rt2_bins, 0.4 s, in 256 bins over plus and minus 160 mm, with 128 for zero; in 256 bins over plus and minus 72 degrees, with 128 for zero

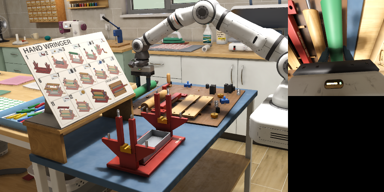R 752 19 82, 0 0 -100, 100 10 0, 45. Base. Camera -148 1259 528, 56 -77 -30, -82 -57 -6

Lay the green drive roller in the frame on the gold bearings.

0 100 142 208 128 128 128 175 128 128 128
